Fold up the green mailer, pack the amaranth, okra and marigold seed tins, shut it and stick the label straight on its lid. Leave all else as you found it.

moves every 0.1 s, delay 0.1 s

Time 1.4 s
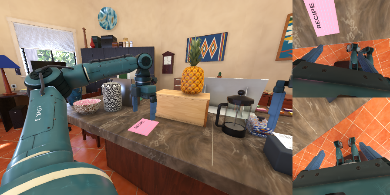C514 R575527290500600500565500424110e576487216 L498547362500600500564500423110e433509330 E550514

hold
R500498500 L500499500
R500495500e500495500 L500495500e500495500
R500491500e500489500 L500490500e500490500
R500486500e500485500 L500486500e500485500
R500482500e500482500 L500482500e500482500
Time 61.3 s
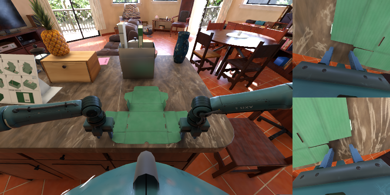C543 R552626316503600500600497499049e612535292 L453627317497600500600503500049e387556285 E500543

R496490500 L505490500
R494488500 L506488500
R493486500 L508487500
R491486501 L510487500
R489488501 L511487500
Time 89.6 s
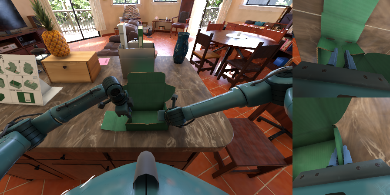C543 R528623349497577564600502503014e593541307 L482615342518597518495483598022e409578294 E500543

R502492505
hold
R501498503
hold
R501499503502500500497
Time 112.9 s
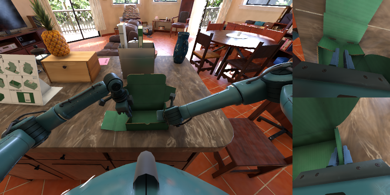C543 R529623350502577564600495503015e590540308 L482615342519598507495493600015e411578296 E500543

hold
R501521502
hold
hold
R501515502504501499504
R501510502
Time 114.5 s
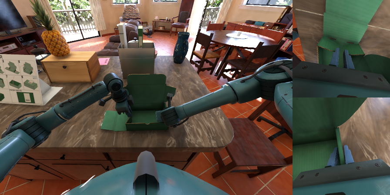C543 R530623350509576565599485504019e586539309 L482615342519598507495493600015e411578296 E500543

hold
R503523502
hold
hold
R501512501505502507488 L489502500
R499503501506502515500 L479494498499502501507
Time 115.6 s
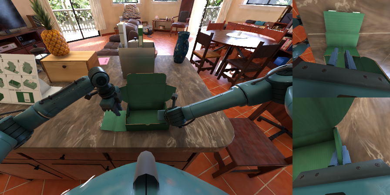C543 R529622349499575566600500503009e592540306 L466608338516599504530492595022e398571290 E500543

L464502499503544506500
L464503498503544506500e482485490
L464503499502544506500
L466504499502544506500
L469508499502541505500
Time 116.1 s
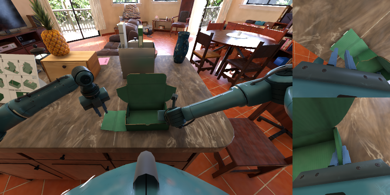C543 R529622349499575566600500502009e592540306 L446609338505600499591495541022e389564284 E500543

L477519501502530504500
L487531503501517502500
L496538504500507501500
L502538504500502501500
L502524503
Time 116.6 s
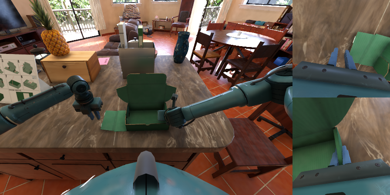C543 R529622349499575566600499502009e592540306 L437621338501600500600499502022e387566281 E500543

hold
hold
hold
L506500501500499499500
L510499500500499497500
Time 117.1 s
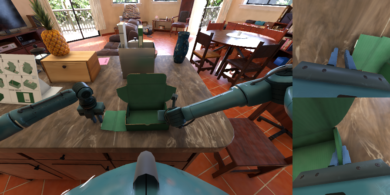C543 R529622349499575566600499502009e592540306 L439627339501600500600499503022e389569281 E500543

L508498500500500492500
L504495501500500486500
L505489501501500483500
L507484501501500483500
L510485501501500483500e491495490
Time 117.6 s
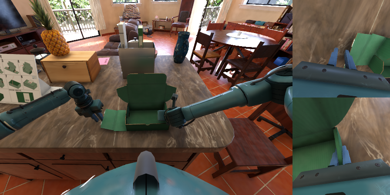C543 R529622349499575566600499502009e592540306 L442622339525597501597475503022e385568276 E500543

L513491501501500484500
L517497501500500485500
L521501502500500486539
L521499502500500488500
L518495501500500492500
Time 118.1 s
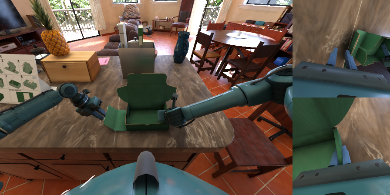C543 R529622349499575566600499502009e592540306 L450620339549587502587451503029e383569274 E500543

L519489501500500498500
L523485500500500504500
L526485501500500508500
L529487501499500509500
L532490502499500506500
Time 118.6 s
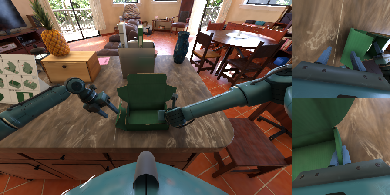C543 R529622349499575566600499502009e592540306 L463611339546589502589454503060e389570281 E500543

L533493503501500504500
L531499509506497502500
L527505514511494500500
L519509512515493500500
L513511509516493502500
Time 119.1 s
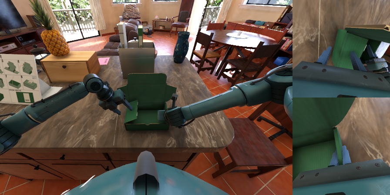C543 R529622349500576565600499502009e592540306 L478611343542589518590457503060e396573287 E500543

L510511507515493504500
L508510506514494506500
L504512505513495509500e506505503
L499513504511496512493
L496512505510496514500
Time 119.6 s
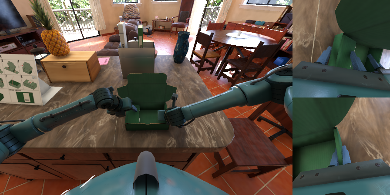C543 R529622349500576566600499501009e592540306 L482616346529585543594466502060e398576287 E500543

L495512505510497515483
L494511504510498515500
L494509503510498514488
L495507503510499513500
L494505503510499512485
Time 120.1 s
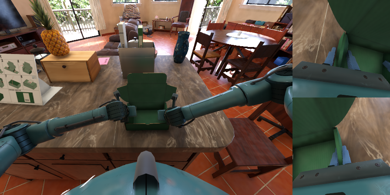C543 R529622349500576565600499501009e592540306 L480620347505579561600491503033e404579290 E500543

L495503502506499508500
L492503502501499504483
L491504502
L492505502
L495506502
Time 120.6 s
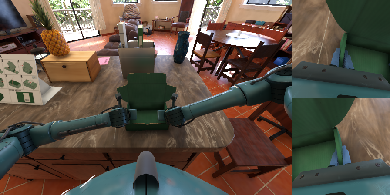C543 R529622349499576565600499502009e592540306 L478620348500574568600498502009e406580290 E500543

hold
hold
L498511502499499501497
L499516502499499501504
L498516502499498505500
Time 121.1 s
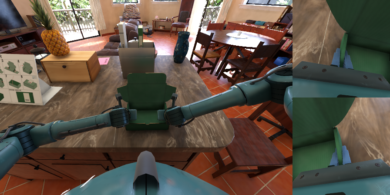C543 R529623349499576565600499501009e592540306 L478621348499574567600500502012e406580290 E500543

L497512502499499509507
L495506503500499510500e509497508
L495507503500499510500
L497510503501499507500
L497515503
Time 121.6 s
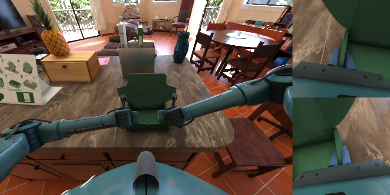C543 R529622349500576566600499501009e592540306 L477623348489574566599513501020e409580293 E500543

R501505501 L496520503
L496523502
L496524502
hold
hold
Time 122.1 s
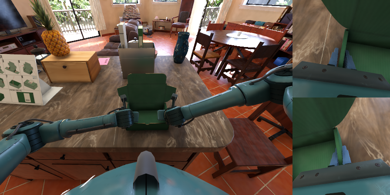C543 R529623349500576565600499501009e592540307 L477624348489575565599513501019e410580293 E500543

hold
L496514503503498501500
R501504501504499499497 L497506503503498498487
R501503501504499499497 L500501503504498493500
R501502501504499499497 L501498504505498489500
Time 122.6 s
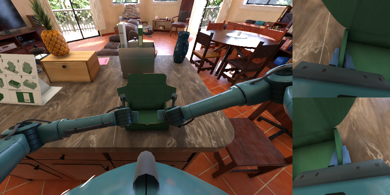C543 R529622349500576565600499501009e592540306 L478623347493577564600509501013e409580292 E500543

R501501502504499500497 L500498504505499493500
R500500502 L499497504
R500493501501499499497 L499491503
R500484500 L499482502502499501496
R500475499 L499473501e499488507
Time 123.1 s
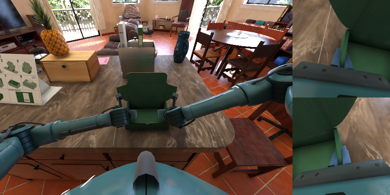C543 R529619349500573568600499502009e592540305 L478620347499575566600500502009e406580289 E500543

R500471499 L499470501e499486509
R500477499 L499475501
R500485499 L499483501
R501493499 L500491502
hold
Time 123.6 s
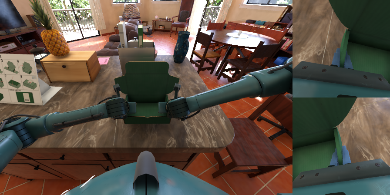C543 R529607349499573568600499502009e595531304 L478608347499575567600500502009e405575293 E500543

R500501500
hold
hold
hold
B500502500
B500504500
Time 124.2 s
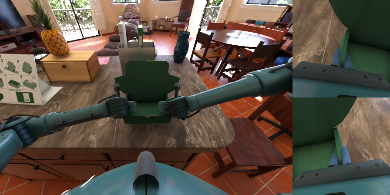C543 R529607349499573568600499502009e595531304 L478608348499575567600500502009e405575293 E500543

B500506500
B500508500
B500509500
B499510500
B499512500
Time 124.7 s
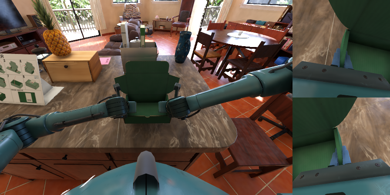C543 R529607349499573568600499502009e595531304 L478608348499575567600500502009e406575293 E500543

B500514500
B500515500
L499500501 B500516500
B499518499
B499520499
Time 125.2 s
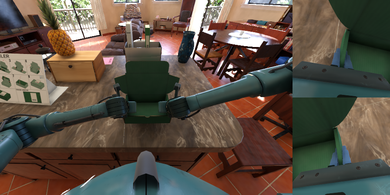C543 R529607349499573568600499502009e596531304 L478608348499575567600500502009e406575293 E500543

B500521500
B500522500
R500501499 B499524500
B499525500
B499526500
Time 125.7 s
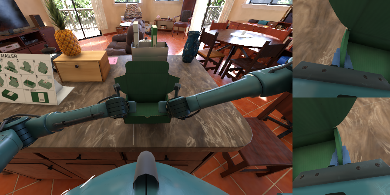C543 R529607349499573568600499502009e596531304 L478608348499575567600500501009e407575293 E500543

B499527500
B500529500
B500530499
B499531499
B499531500
